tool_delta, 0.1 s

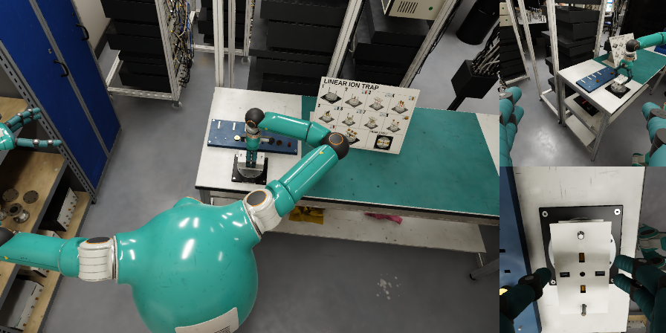R 68 1167 834, 0 100 0, -6 0 -100, 69, tips 0 -44 146, 12 42 147, -12 42 147. L -562 822 667, 71 34 61, 66 -2 -75, 126, tips 0 75 145, 12 -74 147, -12 -74 147. Base. Camera 1272, 4 83 56, 100 -5 0

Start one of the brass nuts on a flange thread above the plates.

R499498488500500496485t500510500i500490500m500490500 L500500500 B500500500
